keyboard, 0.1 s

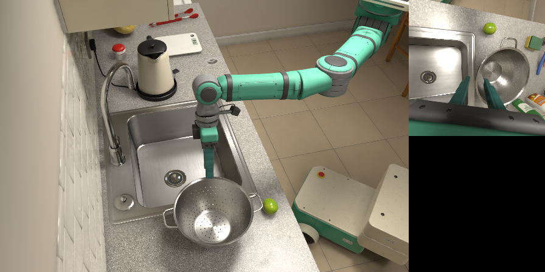R 13 953 742, 3 96 -29, 9 -29 -95, 42. Camera 2018, 0 73 68, 100 0 0

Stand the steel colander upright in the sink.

> f8 s2
